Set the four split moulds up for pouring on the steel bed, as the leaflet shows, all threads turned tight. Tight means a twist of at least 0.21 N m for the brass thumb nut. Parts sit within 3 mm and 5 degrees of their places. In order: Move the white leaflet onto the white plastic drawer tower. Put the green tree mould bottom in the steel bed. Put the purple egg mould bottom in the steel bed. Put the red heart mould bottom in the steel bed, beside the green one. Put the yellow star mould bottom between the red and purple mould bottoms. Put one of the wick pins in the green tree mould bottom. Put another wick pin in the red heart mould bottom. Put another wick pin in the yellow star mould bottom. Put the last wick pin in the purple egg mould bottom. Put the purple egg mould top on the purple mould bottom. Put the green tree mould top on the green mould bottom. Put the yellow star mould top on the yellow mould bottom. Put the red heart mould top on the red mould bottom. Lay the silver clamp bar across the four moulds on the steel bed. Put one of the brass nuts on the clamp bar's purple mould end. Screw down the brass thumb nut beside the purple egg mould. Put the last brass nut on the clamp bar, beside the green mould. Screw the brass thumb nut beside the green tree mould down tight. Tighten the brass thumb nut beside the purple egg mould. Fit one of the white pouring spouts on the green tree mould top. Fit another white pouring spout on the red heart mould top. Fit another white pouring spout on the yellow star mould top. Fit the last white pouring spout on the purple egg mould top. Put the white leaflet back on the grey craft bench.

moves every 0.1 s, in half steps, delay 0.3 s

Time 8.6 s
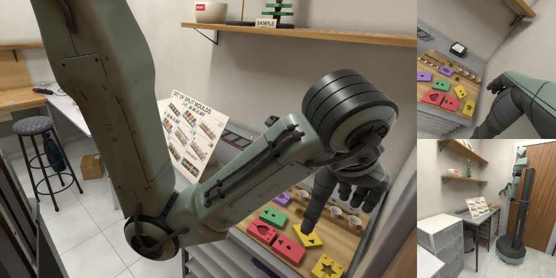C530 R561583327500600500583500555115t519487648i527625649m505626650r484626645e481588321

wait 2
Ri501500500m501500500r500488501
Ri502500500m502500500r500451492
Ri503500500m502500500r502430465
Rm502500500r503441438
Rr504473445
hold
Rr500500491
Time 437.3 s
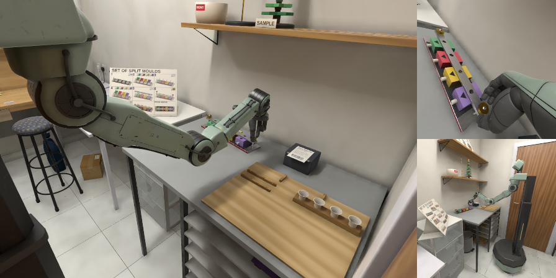C530 R561633496501600499531500595036t520529648i531584650m508584650r487549579e493602412

R500498500501456502500
R499502498501472502500
R499502498501486502500
R500504500
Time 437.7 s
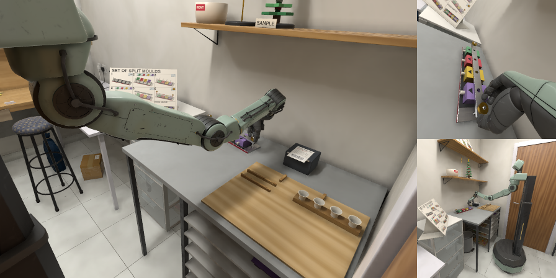C530 R561633496501600500485500599036t520529648i531584650m508584650r487549579e503588414

hold
hold
hold
hold
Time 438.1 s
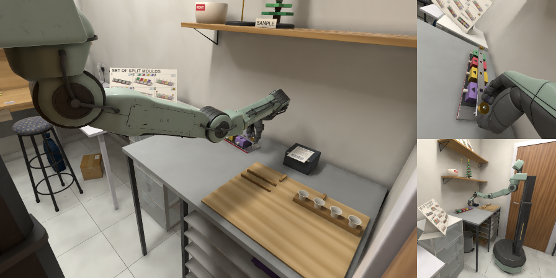C530 R561634496500600500475500597036t520529648i531584650m508584650r487549579e506581415

Rt500502501i500495500m501496500
R498502501500502500500t500503501i500493500m501494500
Rt500504500i500493499
R500500500500504500500t500506500i500493500m500494500
R500500500500516500500t500505500i500494500m500494500
R500500500500528500500t499500500i500498500m500494500
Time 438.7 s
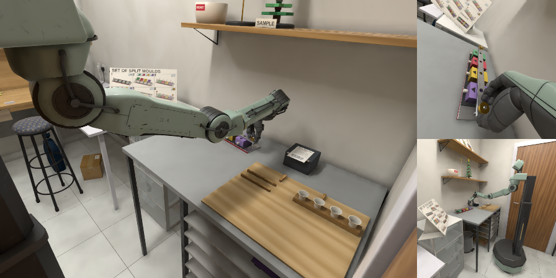C530 R561634496500600500476500597031t520530649i531580650m508580650r487549579e506582415

R499500498500542500500t500502499i499498499m500498499
R500500500500554500500t501512497i499493498m499494497r500500499
R500500500499560498500t503523493i498487496m499489495r500500496
R498500501499560498500t505531490i497484495m499485494
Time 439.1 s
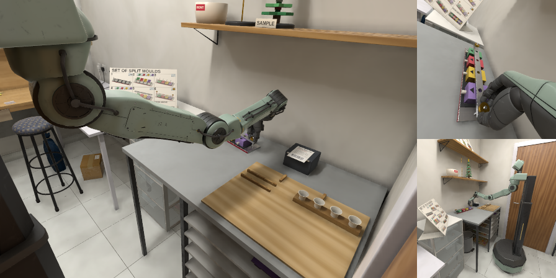C530 R561634496500600500487500599021t519534649i531574651m509574651r487549579e503588414

R500500500500560500500i497486495r500500496
R500500500498560501500m499484493r500500497
R501500497497560499500t508526492i498490497m499485494r500500497
R501500497499560498500t509529490i498489496m498483492r500501497
